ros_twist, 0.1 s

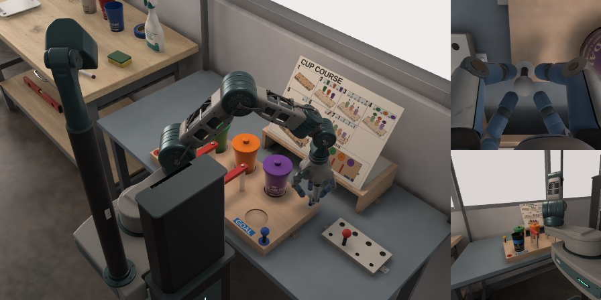R -199 -485 54, 0 0 -100, 71 -70 0, 40, tips 0 -29 157, 29 0 158, 0 29 158, -30 0 157. Base. Camera -794 437 1226, 55 -49 -68, -67 -74 0

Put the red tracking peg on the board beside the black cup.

twist: {linear: {x: -0.025, y: 0.010, z: 0.135}, angular: {x: 0.00, y: 0.00, z: 0.00}}
gripper: {position: 0.041}
thumb: {thumb_x: 0.000, thumb_y: 0.000, thumb_z: 0.000}
index: {index_x: 0.012, index_y: 0.000, index_z: -0.001}
middle: {middle_x: 0.000, middle_y: 0.012, middle_z: -0.001}
ring: {ring_x: 0.000, ring_y: 0.000, ring_z: 0.000}
cmd_vel: {linear: {x: 0.000, y: 0.000}, angular: {z: 0.00}}
